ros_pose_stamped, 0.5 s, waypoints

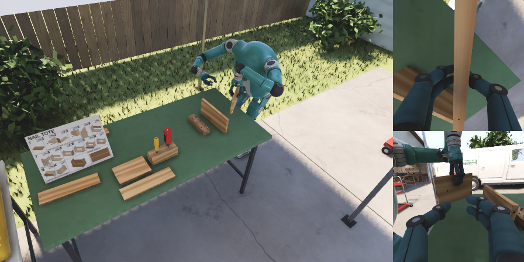R 422 -37 185, -7 100 -1, 100 7 0, 28, tips 0 -23 146, 12 22 147, -12 22 147. L 394 199 191, -1 1 -100, -58 82 1, 11, tips 0 17 145, 12 -12 147, -12 -11 146. Base. Camera 1661 1344 1359, -46 -57 -68, -81 58 5
right_pose: {position: {x: 0.4224, y: -0.0368, z: 0.1853}, orientation: {x: -0.485, y: -0.518, z: -0.480, w: 0.516}}
right_gripper: {position: 0.0283}
right_thumb: {thumb_x: 0.0000, thumb_y: -0.0231, thumb_z: 0.1459}
right_index: {index_x: 0.0115, index_y: 0.0223, index_z: 0.1468}
right_middle: {middle_x: -0.0115, middle_y: 0.0224, middle_z: 0.1471}
left_pose: {position: {x: 0.3943, y: 0.1989, z: 0.1908}, orientation: {x: 0.302, y: -0.953, z: -0.004, w: 0.005}}
left_gripper: {position: 0.0114}
left_thumb: {thumb_x: 0.0000, thumb_y: 0.0172, thumb_z: 0.1450}
left_index: {index_x: 0.0115, index_y: -0.0116, index_z: 0.1467}
left_middle: {middle_x: -0.0115, middle_y: -0.0112, middle_z: 0.1464}
base: {forward: 0.0000, left: 0.0000, turn_left: 0.000}

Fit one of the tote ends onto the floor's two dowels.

right_pose: {position: {x: 0.4225, y: -0.0369, z: 0.1853}, orientation: {x: -0.485, y: -0.518, z: -0.480, w: 0.516}}
right_thumb: {thumb_x: 0.0000, thumb_y: -0.0235, thumb_z: 0.1459}
right_index: {index_x: 0.0115, index_y: 0.0221, index_z: 0.1462}
right_middle: {middle_x: -0.0115, middle_y: 0.0225, middle_z: 0.1468}
left_pose: {position: {x: 0.3947, y: 0.1989, z: 0.1913}, orientation: {x: 0.302, y: -0.953, z: -0.005, w: 0.005}}
left_gripper: {position: 0.0000}
left_thumb: {thumb_x: 0.0000, thumb_y: -0.0111, thumb_z: 0.1308}
left_index: {index_x: 0.0115, index_y: 0.0141, index_z: 0.1338}
left_middle: {middle_x: -0.0115, middle_y: 0.0129, middle_z: 0.1331}
base: {forward: 0.0308, left: 0.0826, turn_left: 0.000}
